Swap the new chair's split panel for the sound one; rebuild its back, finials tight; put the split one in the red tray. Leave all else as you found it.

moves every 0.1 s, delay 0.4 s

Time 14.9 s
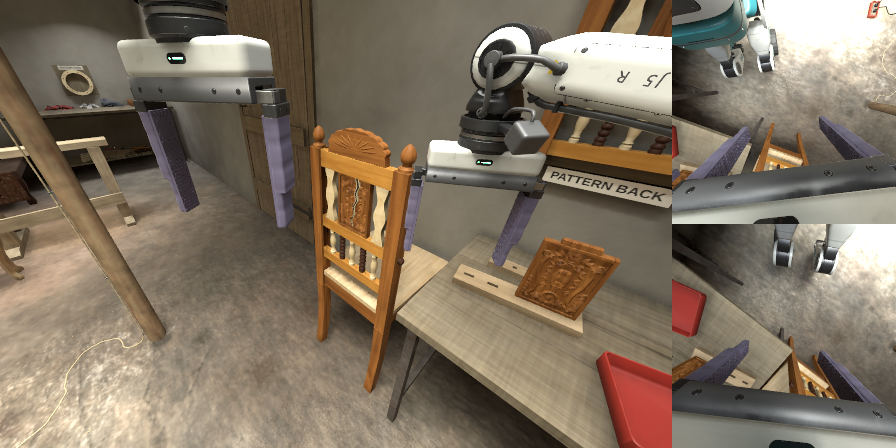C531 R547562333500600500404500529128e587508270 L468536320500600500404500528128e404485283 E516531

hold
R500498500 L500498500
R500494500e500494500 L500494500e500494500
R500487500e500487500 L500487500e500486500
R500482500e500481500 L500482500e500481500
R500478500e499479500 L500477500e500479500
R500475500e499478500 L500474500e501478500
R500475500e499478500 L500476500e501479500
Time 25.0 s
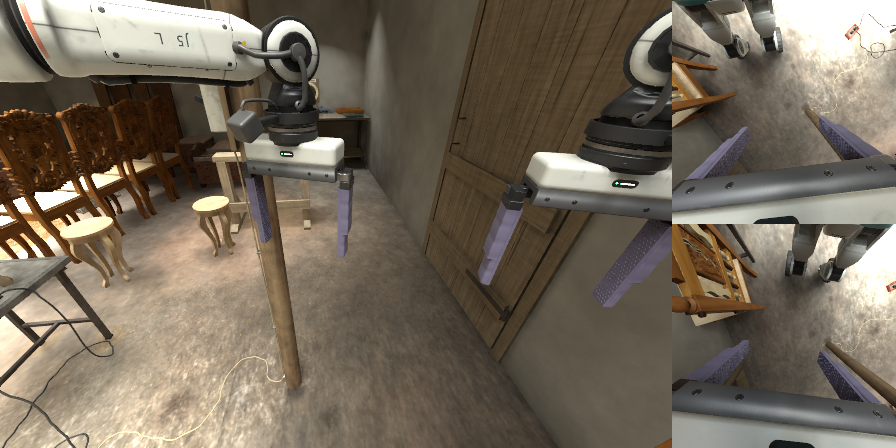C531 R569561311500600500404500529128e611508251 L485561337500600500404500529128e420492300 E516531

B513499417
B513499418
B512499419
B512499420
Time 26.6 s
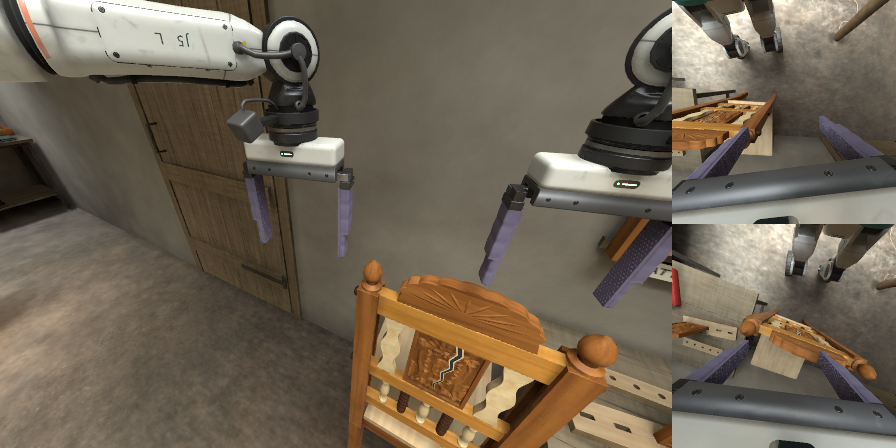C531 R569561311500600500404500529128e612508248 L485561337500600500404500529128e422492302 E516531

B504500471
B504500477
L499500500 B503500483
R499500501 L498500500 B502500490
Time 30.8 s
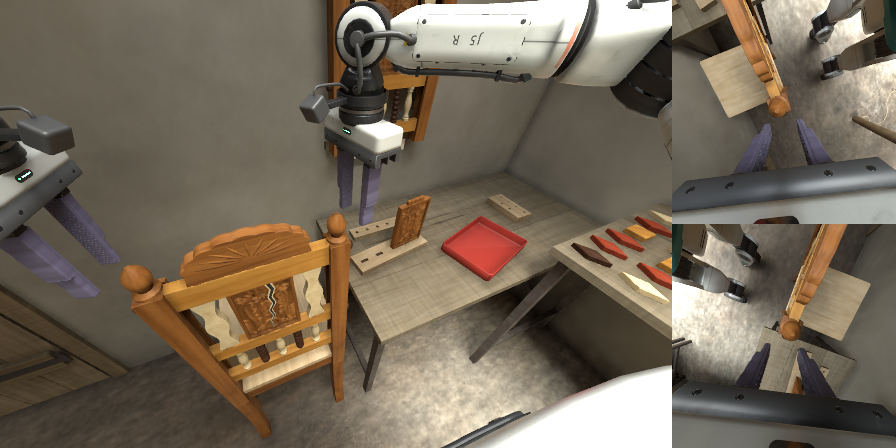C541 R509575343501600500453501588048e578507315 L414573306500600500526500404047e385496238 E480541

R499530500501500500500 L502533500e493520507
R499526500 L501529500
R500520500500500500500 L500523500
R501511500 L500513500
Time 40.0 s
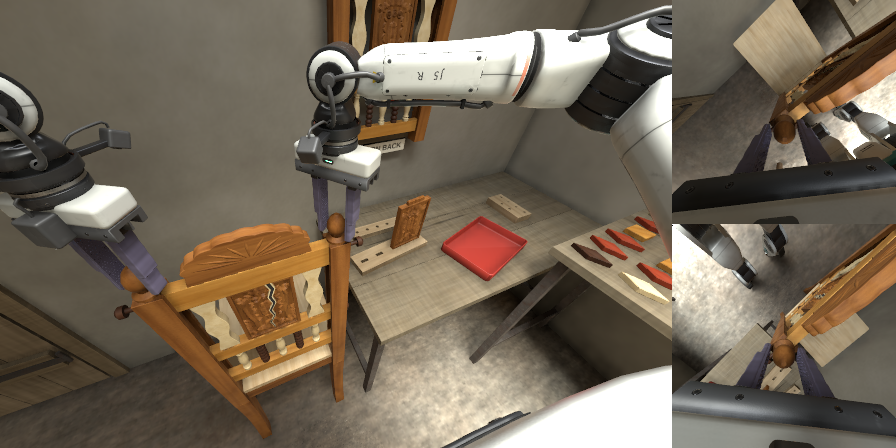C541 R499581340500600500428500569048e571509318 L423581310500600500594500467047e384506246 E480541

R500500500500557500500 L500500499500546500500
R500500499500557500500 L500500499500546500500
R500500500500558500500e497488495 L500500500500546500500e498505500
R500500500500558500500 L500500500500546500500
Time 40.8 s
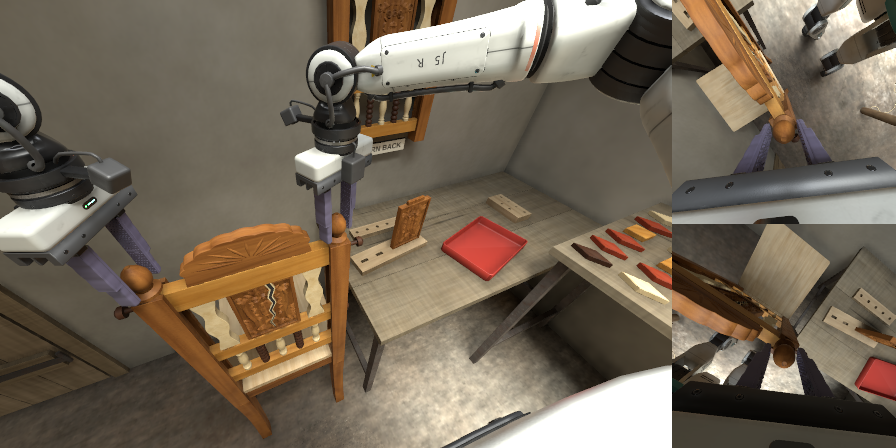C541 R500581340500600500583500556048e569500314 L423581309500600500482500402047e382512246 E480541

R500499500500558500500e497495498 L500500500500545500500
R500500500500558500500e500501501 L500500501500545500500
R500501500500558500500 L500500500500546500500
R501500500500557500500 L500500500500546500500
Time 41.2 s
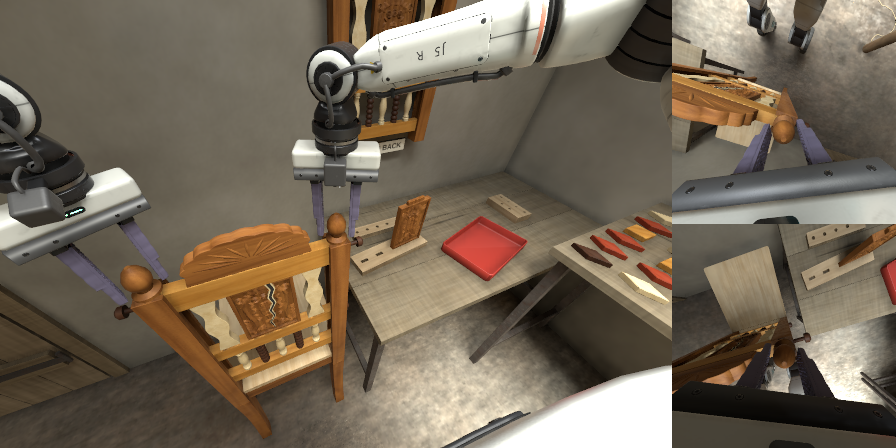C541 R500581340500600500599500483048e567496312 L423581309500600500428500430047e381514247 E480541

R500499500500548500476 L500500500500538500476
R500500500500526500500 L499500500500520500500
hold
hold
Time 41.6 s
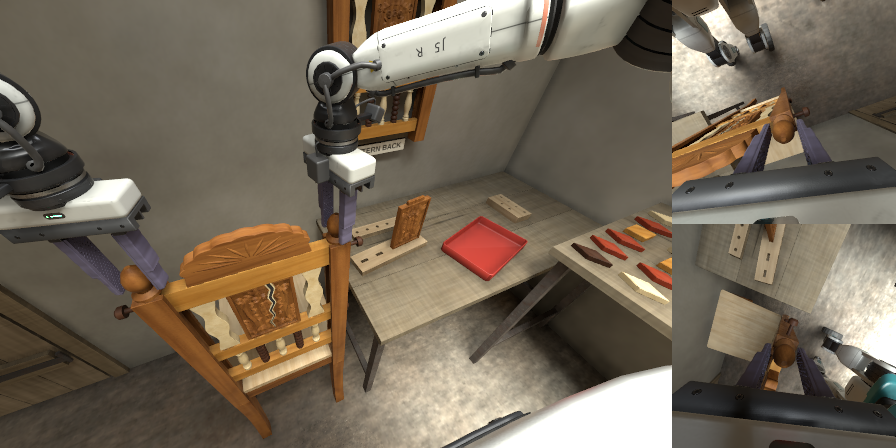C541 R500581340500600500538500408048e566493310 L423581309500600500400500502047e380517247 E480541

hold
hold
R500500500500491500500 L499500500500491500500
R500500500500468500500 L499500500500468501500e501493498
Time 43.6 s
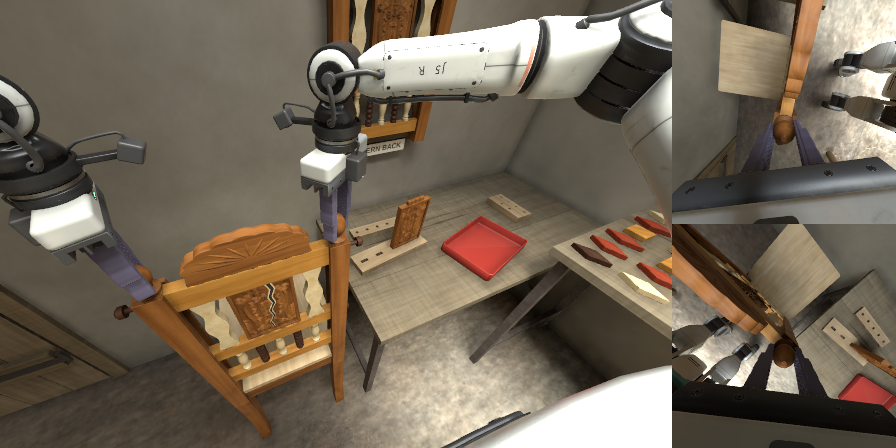C541 R500581340500600500540500592036e571508318 L423581310500600501573501432035e383507246 E480541

R499500500500442500500 L500500500500442499500
R499500500500441500500 L500500500500442499500
R499500500500441500500e501505501 L500500500500442499500e508487498
R499500500500442500500 L500500500500442499500e506490499
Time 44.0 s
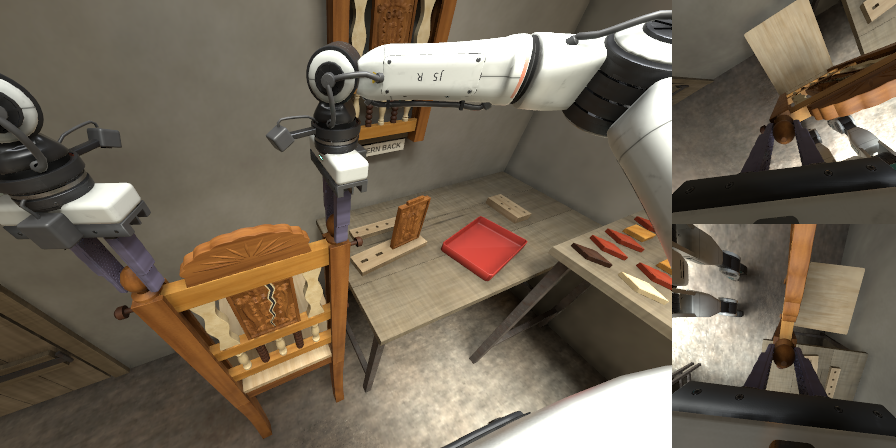C541 R500581340500600500454500589036e571512319 L423581309499600500599500514035e385503245 E480541

R499500500500442500500 L500500500500442500500e501497499
R499500500500442500500 L500500500500442500500
R500500500500442500500 L500500500500442500500
R500500500500441500500 L500500500500442500500
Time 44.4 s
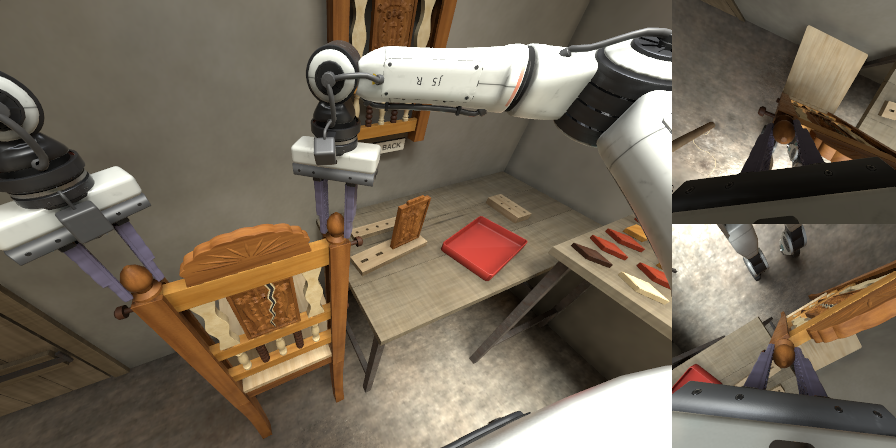C541 R500581340500600500402500519036e572515320 L423581309500600500551500586035e388498245 E480541

R500500500500451500500 L500500500500451500500
R500500500500474500500e499499500 L500500500500474500500
L500500501500492500500
hold
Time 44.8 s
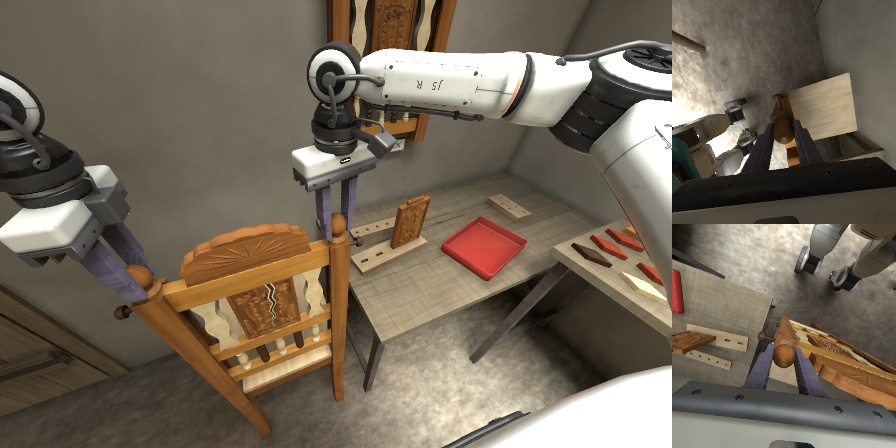C541 R500581340500600500423500436036e572518321 L423581309500600500465500594035e390495245 E480541

hold
R500500500500500500512 L500500500500501500513
hold
L500500501500500500500
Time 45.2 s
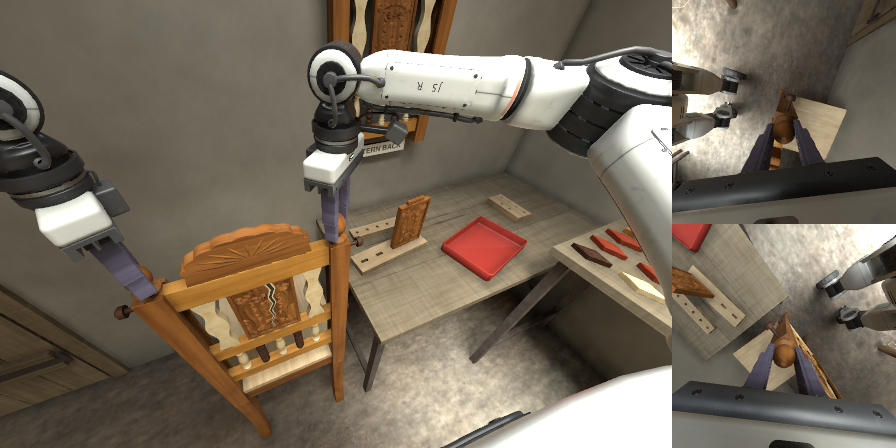C541 R500581340500600500459500409036e572519321 L423581309500600500427500568035e392492244 E480541

hold
L500500500
hold
R500500500500509500500 L500500499500509500500
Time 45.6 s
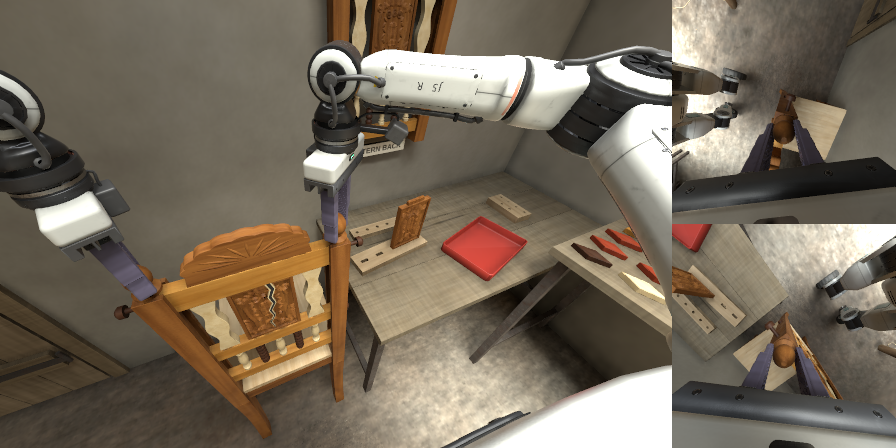C541 R500581340500600500459500409048e572519321 L423581310500600500427500569043e392492244 E480541

R500500500500532500500 L500500500500532500500
R499500500500551500500 L499500500500551500500e493509500
R499500500500557500500 L500500500500557500500
R500500500500558500500e500493498 L500500500501557500500
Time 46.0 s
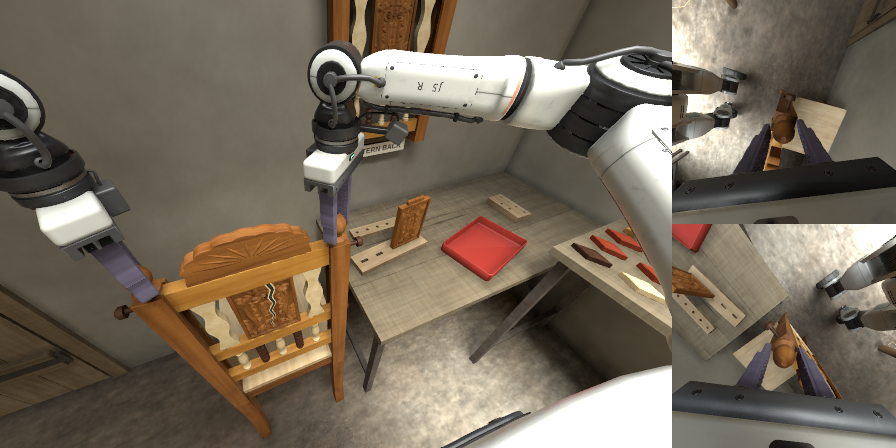C541 R500581340500600500458500409048e572519321 L423581310500600500428500570048e392492244 E480541

R500500500500558500500 L500501500501557500500
R500500500499558500500 L500500500500558500500
R500500500500558501500e500493498 L500500500500558500500
R500500500500558500500 L500500500500558500500
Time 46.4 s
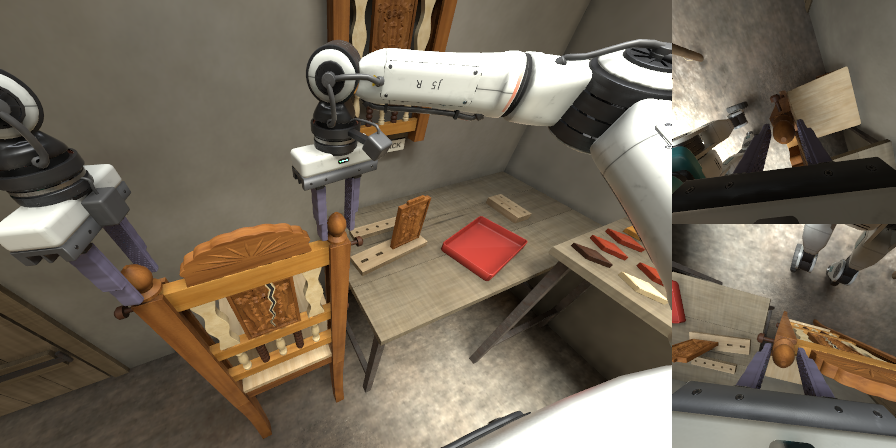C541 R500581340500600501407501463048e572517320 L423581310500600500496500600048e389496245 E480541

R501499500500558500500 L500500500500558500500e496508501
R500500500500558500500 L500500500501557500500
R500500500500558500500e500491497 L500500500501557500500
R500500500500558500500 L500500500500558500500
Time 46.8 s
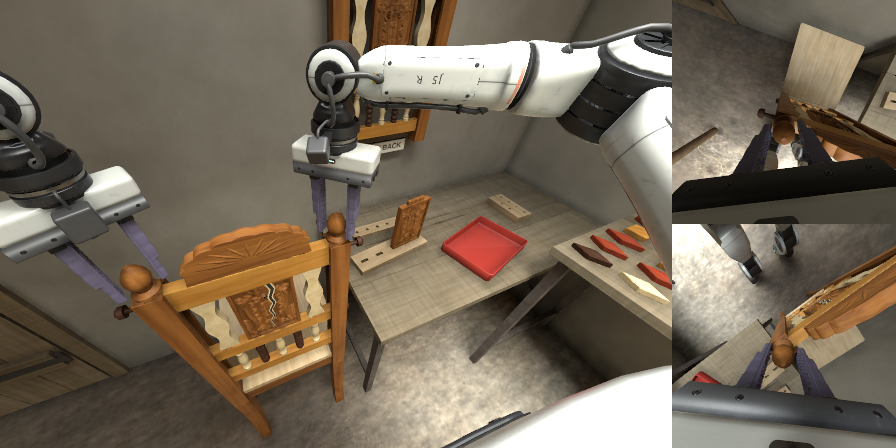C541 R500581340500600500419500558048e571513319 L423581309500600500582500558048e385503245 E480541

R500500500501558500500 L500500500500558500500
R500500500500558500500e499490496 L500501500500558500500e498507501
R499499500500558500500 L500500500500558500500
R500500500500558500500 L500500500500558500500
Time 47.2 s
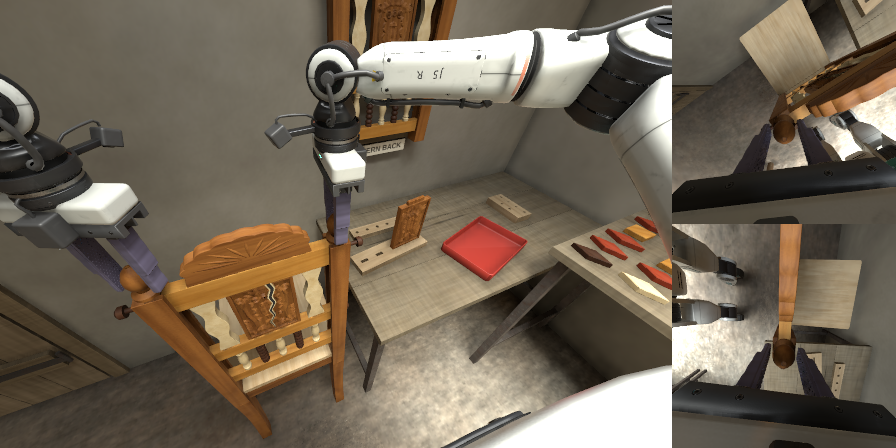C541 R500581340500600500494500600048e571510318 L423581310500600500596500473048e383507246 E480541

R500501500500558500500 L500500500500557500500
R500500500500558500500e498488495 L500500500500557500500e498505501
R500499500501558500500 L500500500501558500500
R500500499501558500500 L500500500501558500500
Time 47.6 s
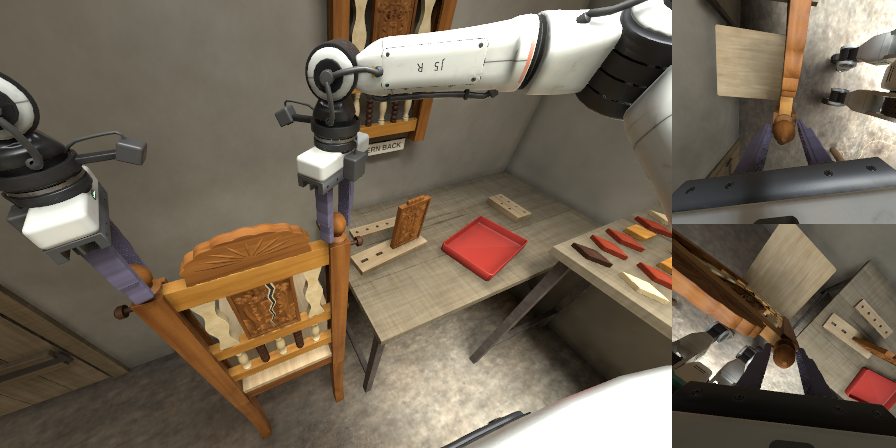C541 R500581340500600500574500567048e570506317 L423581310500600500540500408048e382511246 E480541

R500500500500558500500 L500500500500558500500
R500500500500558500500 L500500500500558500500e500504502
R500500500500558500500e494486493 L500500500500557501500
R500500500500558500500 L500500500500557501500
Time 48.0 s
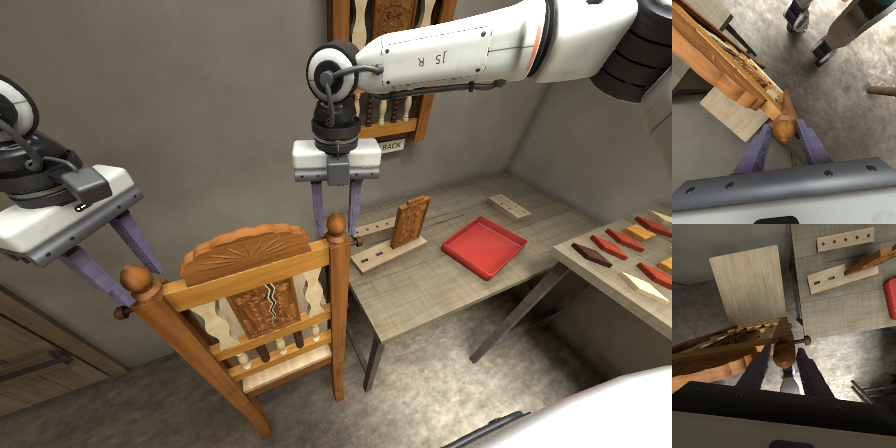C541 R500581340500600501599500484048e569501315 L423581310500600501454501411048e381514247 E480541

R500500500500558500500 L500501500500558500500
R500500500500549500476 L499500500500549500476
R500500500500526500500 L500500500500526500500
hold
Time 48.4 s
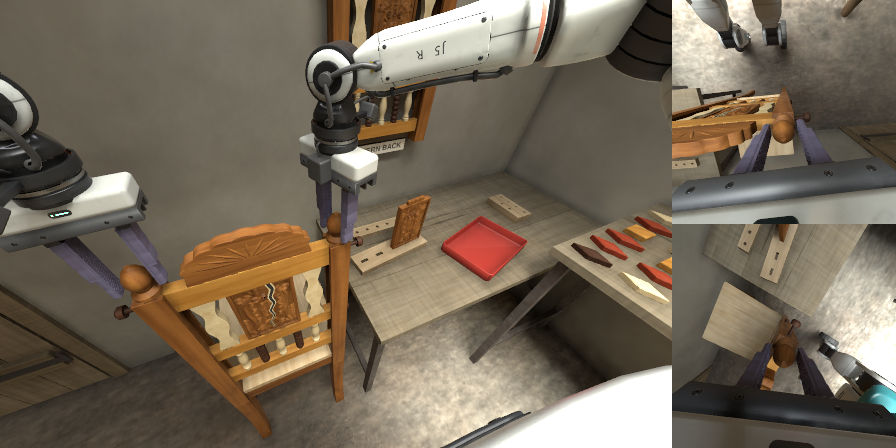C541 R500581340500600500559500419048e568497313 L423581310500600500405500468048e381516247 E480541

hold
hold
R500500500
R500500500500491500500 L499500500500491501500
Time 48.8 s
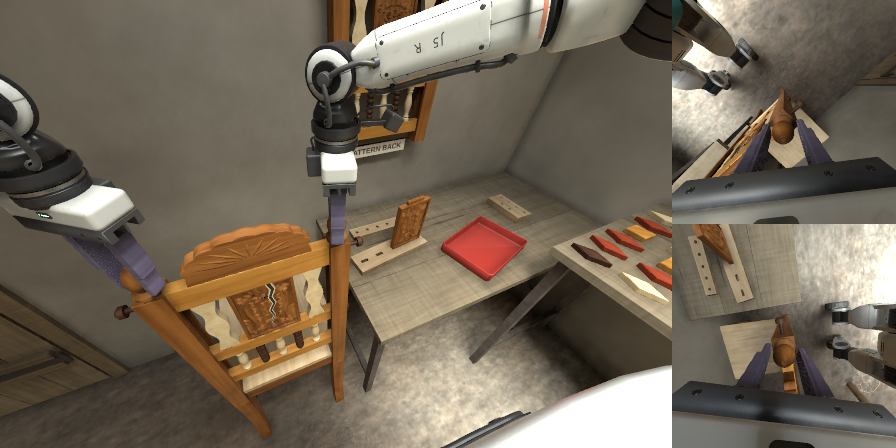C541 R500581340500600501506501400040e566493311 L423581309500600500403500524035e380519248 E480541

R500500500500468500500 L499500500500468500500e501493498
R500500500499449500500 L499500500500449500500
R500500500499443500500e505511506 L499500500500442501500
R500500500500442500500 L499500500500441500500
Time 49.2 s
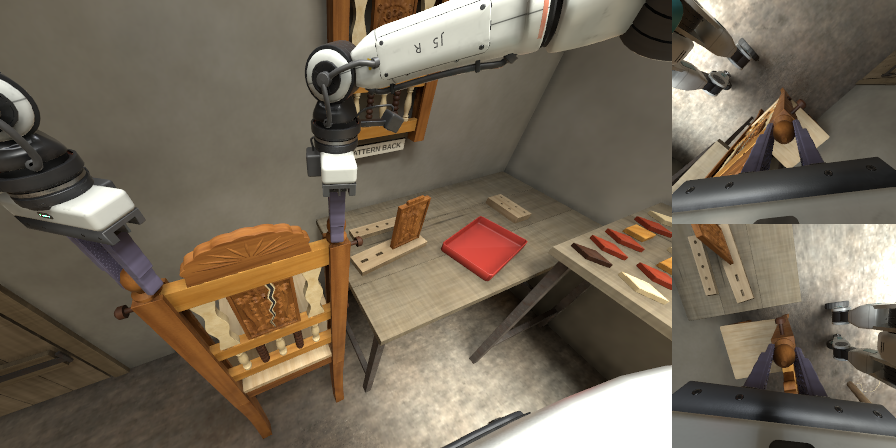C541 R500581340500600501512501401036e566494311 L423581309500600500402500519034e380519248 E480541

R500500500500442500500 L499500500499442500500
R500500500500442500500 L499500500499442500500e502492499
R500500500500442500500 L499500500499442500500
R500500500500441500500 L499500500499442500500
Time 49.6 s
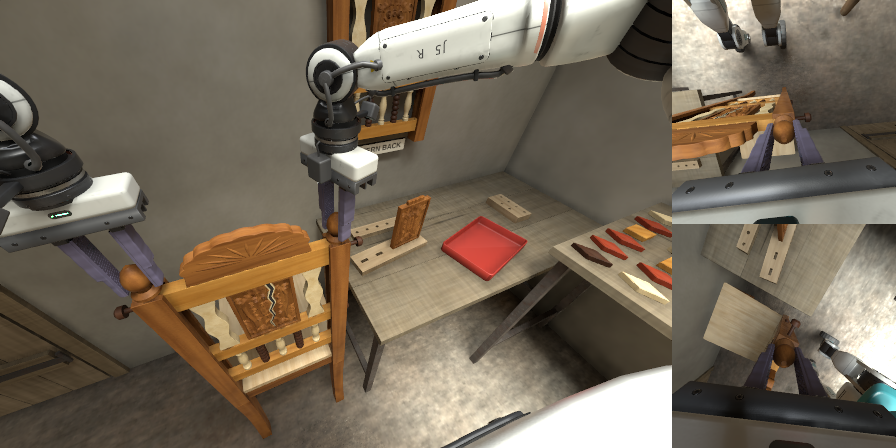C541 R500581340500600500581500442036e569499313 L423581310500600501420501440034e381516247 E480541

R499500501500441500500e501509504 L499500500499441500500e503492499
R499500501500442500500 L499500500499441500500
R499500500500442500500 L499500500499442500500
R499500500500442500500 L499500500499442500500e503491499
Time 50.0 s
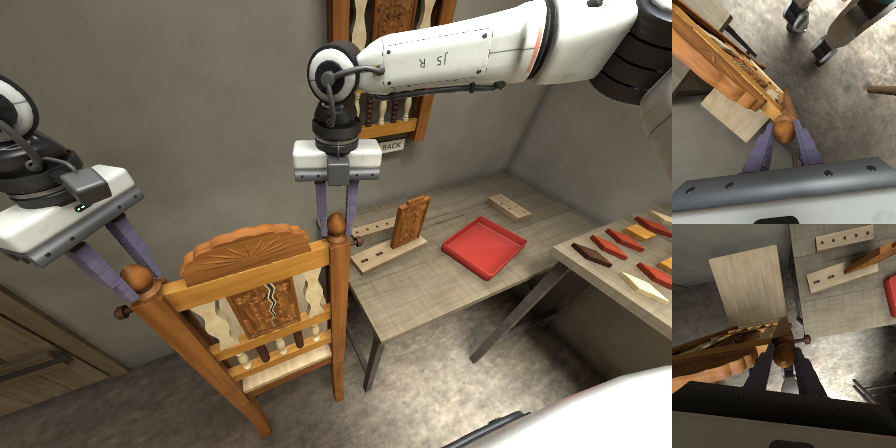C541 R500581340500600500596500527036e571504316 L423581310500600501496501400034e381513246 E480541

R499500500500442500500 L500500500499442499500
R499500500500442500500e501506502 L500500500499442499500
R499500500500442500500 L500500500499441499500
R499500500500441500500 L500500500500441499500e505489498
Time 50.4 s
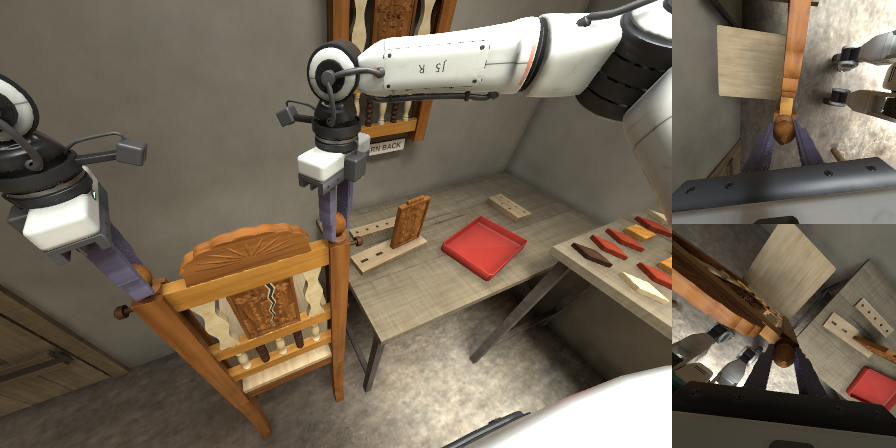C541 R500581340500600500539500592036e571508318 L423581310500600501575501434034e382509246 E480541

R499500500500441500500 L500500500500442499500
R499500500500442500500 L500500500500442499500
R499500500500442500500e501505502 L500500500500442499500
R499500499500442500500 L500500501500442499500
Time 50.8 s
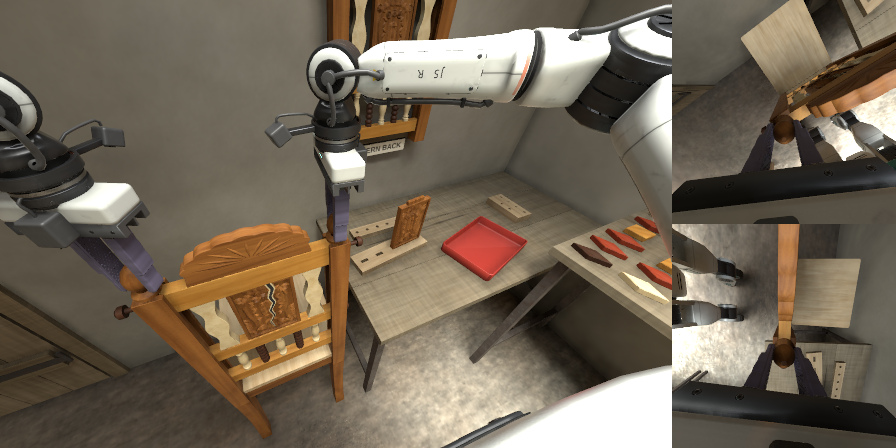C541 R500581340500600500453500588036e571512319 L423581309499600500598501518034e384505245 E480541

R499500499500442500500 L500500501501442499500e506488497
R499500499499441500500 L500500501501442499500
R499500499499441500500e500505501 L500500501501442499500
R500500499499442500500 L500500501501442500500
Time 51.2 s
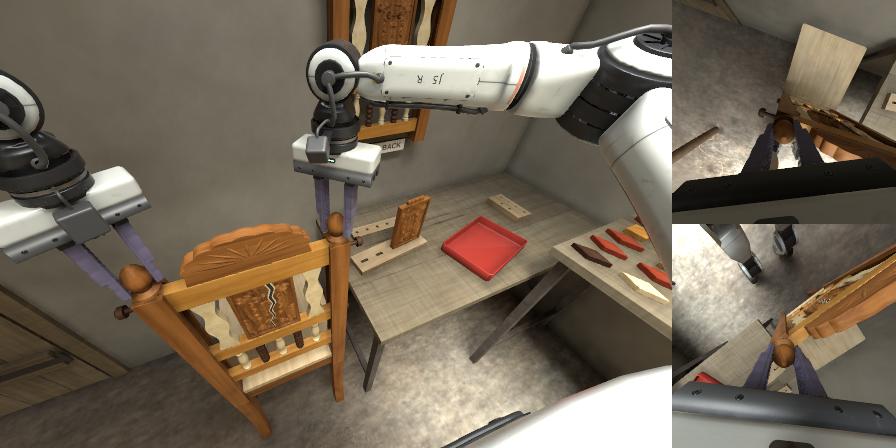C541 R500581340500600500402500519036e572515320 L423581309499600499548501588034e387501245 E480541

R500500499500442500500 L500500501501442500500
R500500499500451500500 L500500501501451500500
R500500500499474500500 L499500501501474501500e506491499
R500500500500492500500 L499500501501492501500
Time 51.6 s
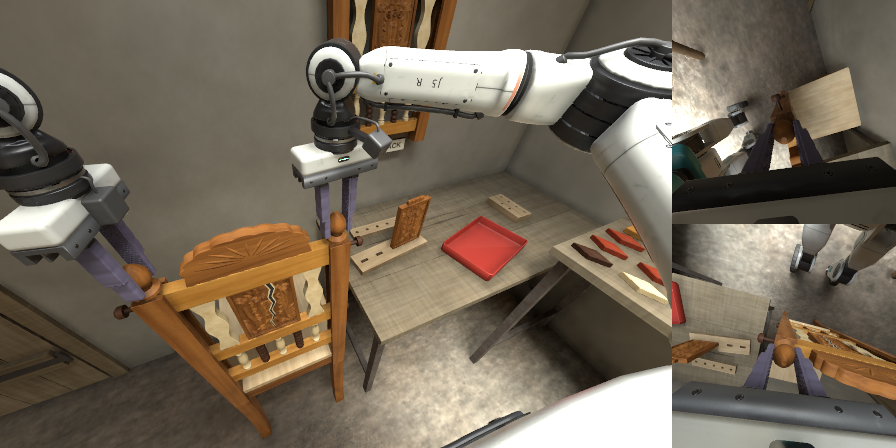C541 R500580340500600500424500435036e572518321 L423580309500600499462501592034e390495245 E480541

R500500500500499500500
hold
R500500500500500500512 L499500501500501501513
hold
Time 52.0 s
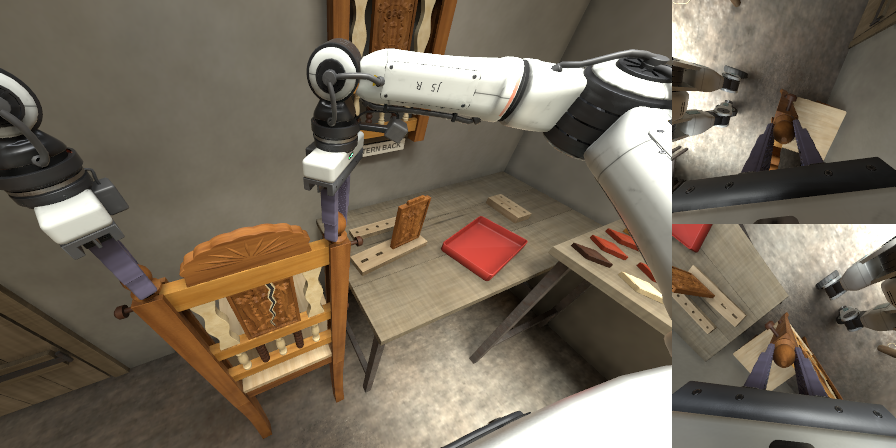C541 R500581340500600501461500408036e572520321 L423581309500600500424501565034e392492244 E480541

hold
hold
hold
hold
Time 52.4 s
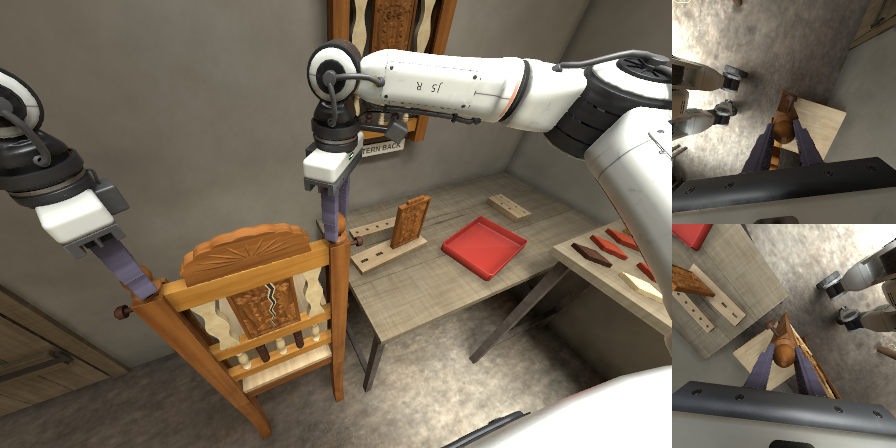C541 R500581340500600500461500408036e572520321 L423581309500600499424501565034e392492244 E480541

R500500500500510500500 L500500499501509500500
R500500500500532500500e499495499 L500500500501532500500
R500500500500551500500 L500500500500551500500
R500500500500557500500 L500500500500557500500
R500500500500558500500e500492498 L500500500500558500500
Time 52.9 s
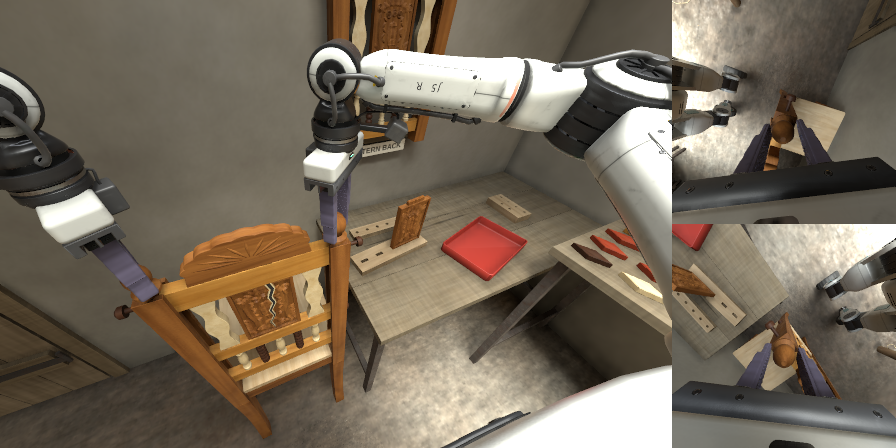C541 R500581340500600500461500408048e572520321 L423581310500600500425500566047e392492244 E480541

R500500500500558500500 L500500500500558500500
R500499500500558500500 L500500500500558500500e495510502
R500500500500558500500 L500501500500558500500
R500500500500558501500e501491497 L500500500501558500500
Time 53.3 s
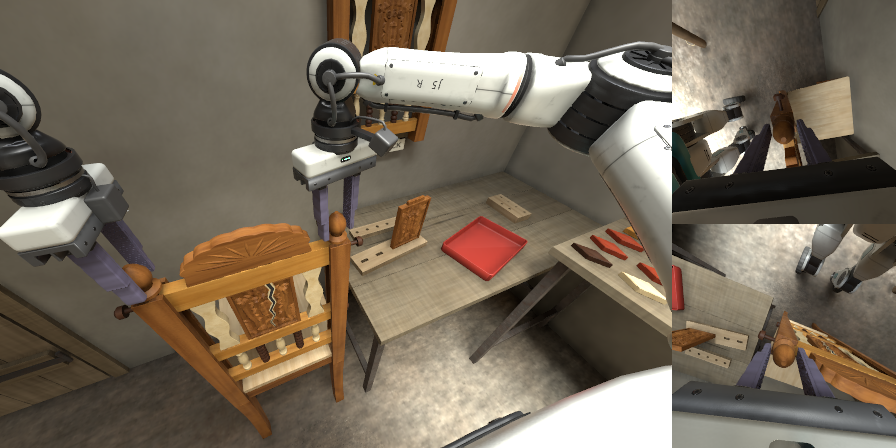C541 R500581340500600500408500462048e572516320 L423580310500600500492500600047e388498244 E480541

R500500500500559501500 L500500499501558500500
R500500500500559500500 L500500500500558500500
R500500500500558500500 L500500500500558501500e497508502
R500500500500558500500 L500500500500558500500
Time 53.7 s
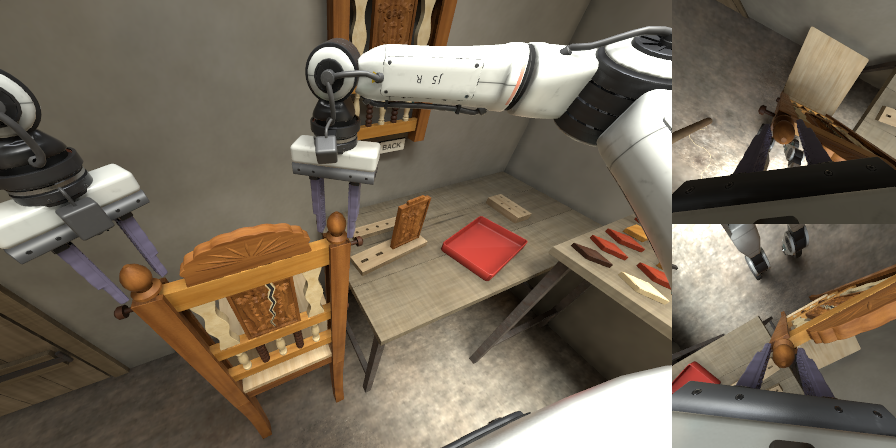C541 R500581340501600500407501538048e572515320 L423580310500600500565500576047e386502245 E480541

R500500499500558500500e499491497 L500500500500558500500
R500500500500558500500 L500501500500558500500
R500500501500558500500 L500500500500558500500e498505500
R500500500500558500500 L500500500500558500500
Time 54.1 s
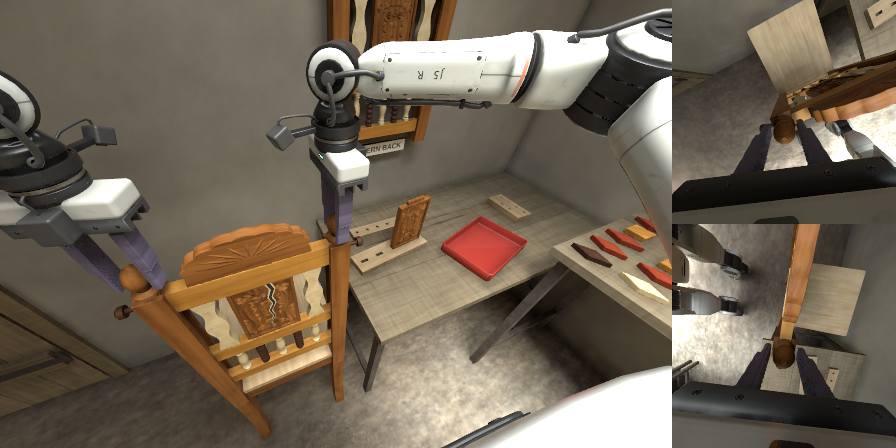C541 R500581340500600500483500599048e572510318 L423580309500600500599500486047e383507246 E480541

R500499500500558500500e498488495 L500500500500558500500
R500500500500558500500 L500500500500558500500
R500500500501558500500 L500500500500558500500
R500500500500558500500 L500501500500558500500e498506501
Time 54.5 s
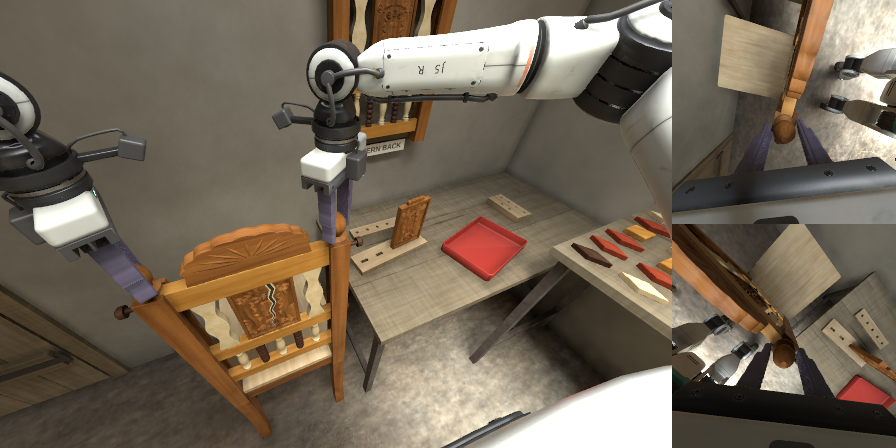C541 R500581340500600500566500575048e571507317 L423580310500600500552500414047e382511246 E480541

R500500500500558500500 L500500500500558500500
R500500500500558500500e495487494 L500500500500558500500
R500500500500558500500 L499500500500558500500
R500499500500558500500 L500500500500558500500e499504500
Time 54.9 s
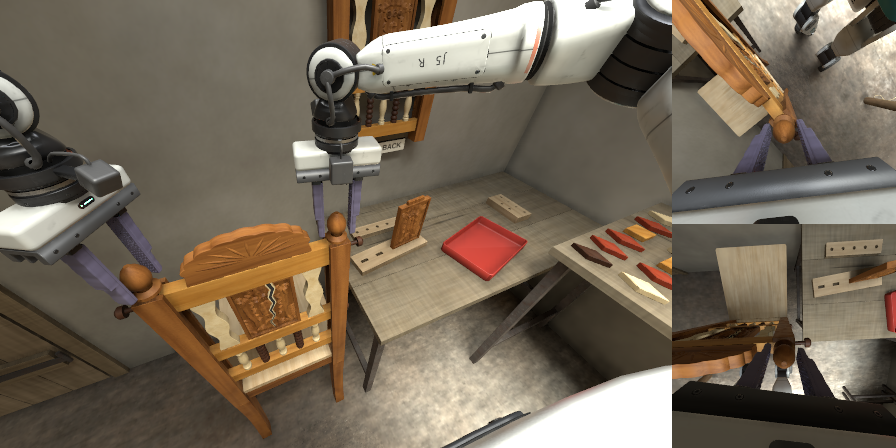C541 R500581340500600500600500507048e570503315 L423580309500600500476500403047e381514247 E480541

R500500500500558500500 L500500500500558500500
R500500500500549500477 L500500500500549500477
R500500500500526500500 L500500500500526500500
hold
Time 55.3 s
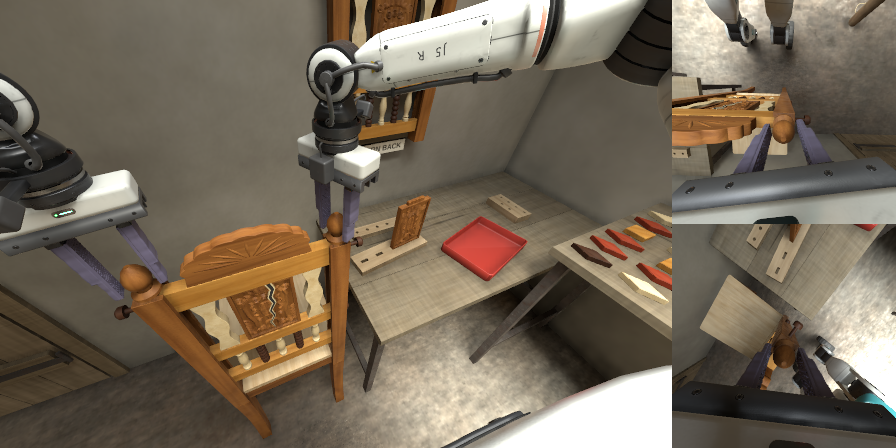C541 R500581340500600500559500419048e568496312 L423581310500600500405500468047e380517247 E480541

hold
R500500500
hold
R500500500500491500500 L499500500500491501500
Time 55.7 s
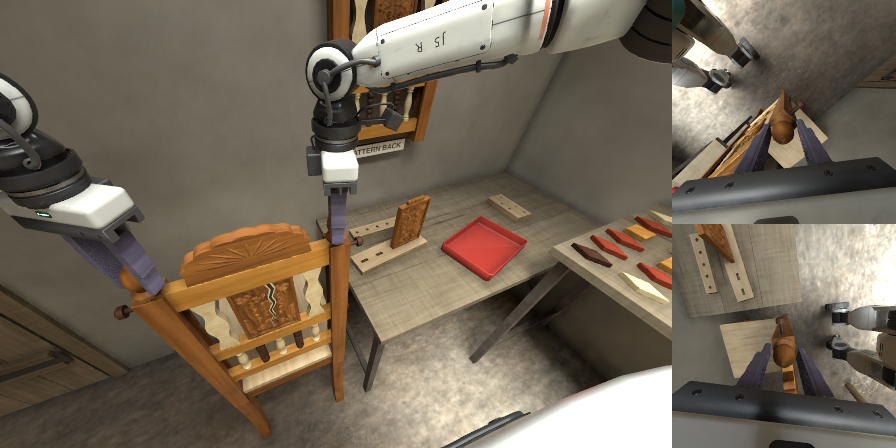C541 R500581340500600500506500400040e566494311 L423581309501600500403501524036e380519248 E480541

R500500500500468500500 L499500500500468501500
R500500500500449500500e504509505 L499500500500449501500e501492498
R500500500500443500500 L499500500500442501500
R500500500500442500500 L499500500500441501500
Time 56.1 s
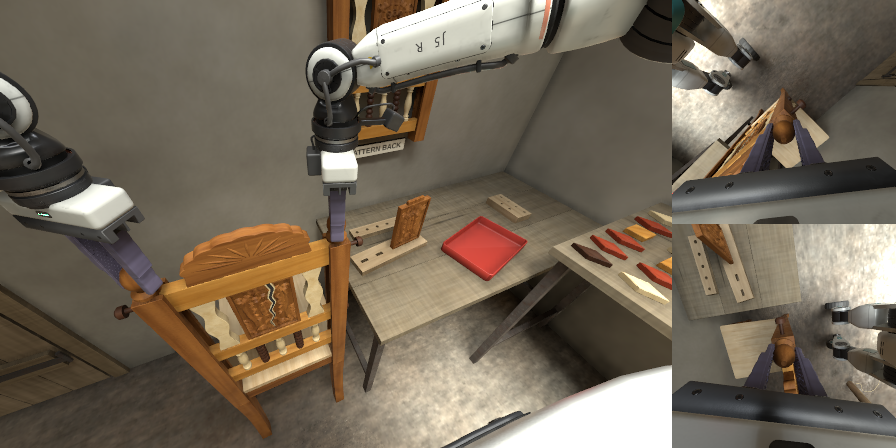C541 R500581340500600500512500401035e566494311 L423581309500600500402500518035e380518248 E480541

R500500500500442500500 L499500500500441500500e502492499
R500500500500442500500 L499500500499442500500
R500500500500442500500 L499500500499442500500
R500500500500442500500 L499500500499442500500
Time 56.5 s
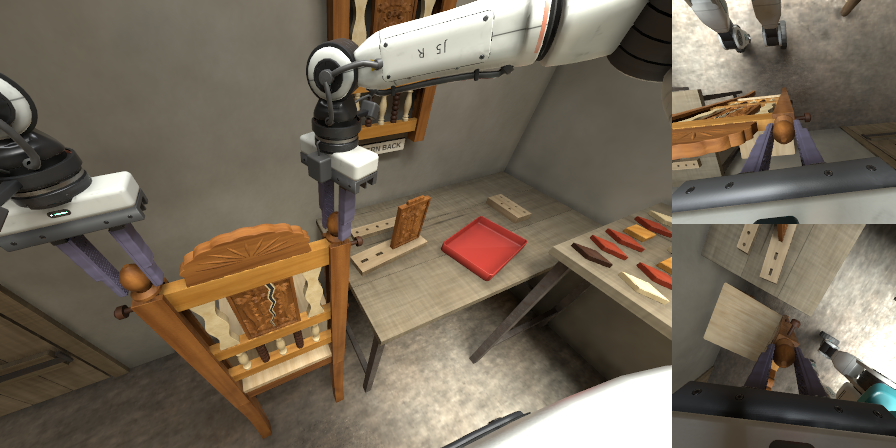C541 R500580340500600500574500433035e568497313 L423580309500600500414500449035e380516247 E480541

R500500500500441500500e501508504 L499500500499442501500e503490499
R499500500500442500500 L499500500499442500500
R499500500500442500500 L499500500499441500500
R499500500500442500500 L499500500499441500500e504491500
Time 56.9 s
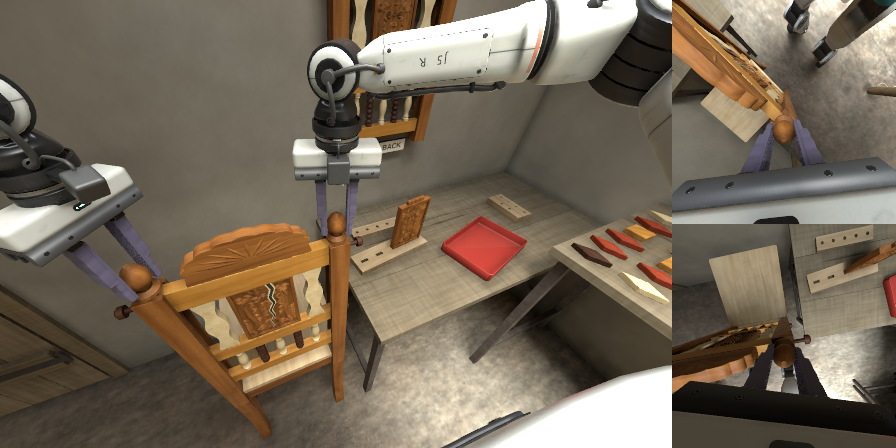C541 R500581340500600500596500527035e571505316 L423580310501600501497501400035e381513246 E480541

R499500500500442500500 L499500500499442500500
R499500500500441500500e500506502 L499500500499442499500
R499500500500441500500 L499500500499442499500
R499500500500442500500 L500500500499441499500e505489499
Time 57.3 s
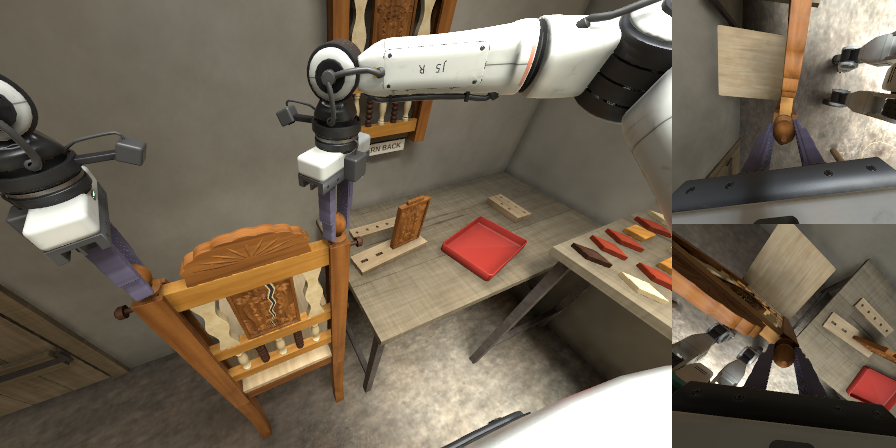C541 R500581340500600500540500592035e571509318 L423581310500600501576501435035e382509246 E480541

R499500500500442500500 L500500500500441499500
R499500500500442500500 L500500500500442499500
R499500500500442500500e501507502 L500500500500442499500
R499500500500441500500 L500500500500442499500e506488498
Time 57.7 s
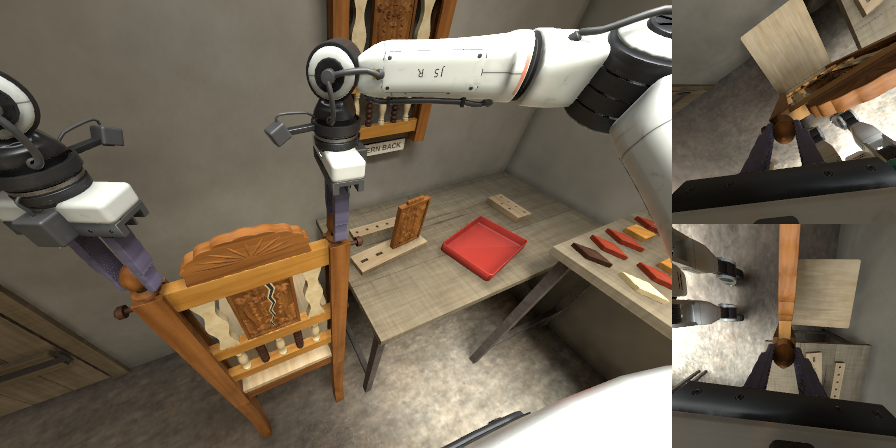C541 R500580340500600500453500588035e571512319 L423580309499600500598501519035e384505246 E480541

R499500500500441500500 L500500500500442500500
R499500499499442500500e501505501 L500500500500442500500
R499500499499442500500 L500500500500442500500
R500500499500442500500 L500500500500442500500
